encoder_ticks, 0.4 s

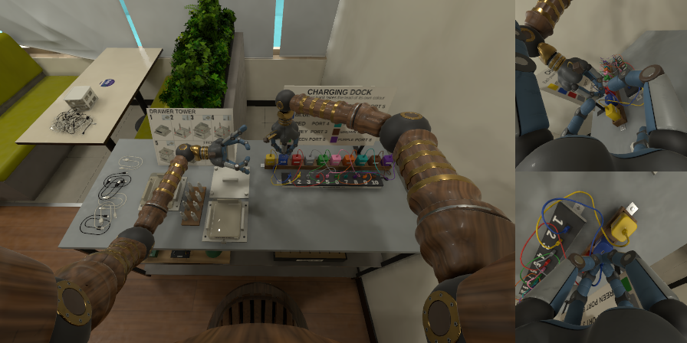R joints 24 76 -100 70 79 -80 55, 787 -133 125, -3 -8 -100, 99 -11 -2, 2, tips 0 -8 179, 12 1 178, -2 14 178, -14 -1 180. L joints 41 30 -56 71 114 -80 -1, 700 34 208, 0 -100 0, -100 0 0, 40, tips 0 30 163, 146 0 157, 0 -30 162, -146 0 158. Torso joints 512. Base. Head 0 54. Camera 113 0 887, 58 0 -81, 0 -100 0
2321,2918,908,2840,2942,1133,2669,2,0,-8,179,12,1,178,-2,14,178,-14,-1,180,2513,2389,1416,2860,3350,1142,2038,40,0,30,163,146,0,157,0,-30,162,-146,0,158,512,0,0,2048,2047,2662

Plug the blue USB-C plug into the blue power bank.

2393,2899,895,2942,2874,1222,2707,0,0,-1,175,2,0,173,0,4,173,-1,0,173,2513,2389,1416,2862,3350,1142,2040,41,0,30,162,146,0,158,0,-31,162,-146,0,158,511,0,0,2048,2047,2663
